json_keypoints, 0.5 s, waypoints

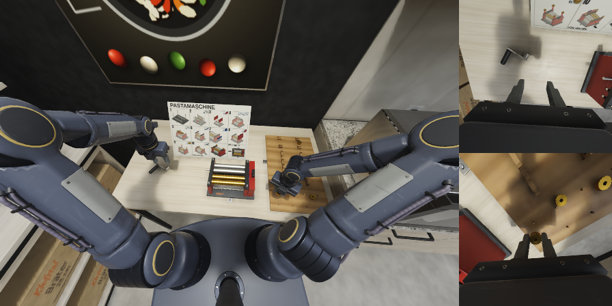R 288 -250 914, 0 0 -100, -62 -79 0, 24. L 432 282 1003, 0 0 -100, -14 -99 0, 46. Base. Head -3 55. Camera 44 -5 1596, 57 -3 -82, -6 -100 0
{"right": {"points": [287.8, -249.8, 1034.3, 301.6, -232.1, 914.3, 274.2, -267.0, 914.2]}, "left": {"points": [431.7, 282.0, 1123.4, 427.4, 249.2, 1003.4, 436.8, 314.8, 1003.4]}, "base": [0.0, 0.0, 0.000], "head": [-0.060, 0.959]}

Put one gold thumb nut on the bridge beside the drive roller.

{"right": {"points": [342.6, -151.4, 1124.2, 348.7, -143.1, 1004.2, 336.4, -158.8, 1004.2]}, "left": {"points": [432.1, 282.2, 1123.1, 427.8, 249.5, 1003.1, 437.2, 315.1, 1003.2]}, "base": [0.0, 0.1, 0.000], "head": [-0.058, 0.958]}
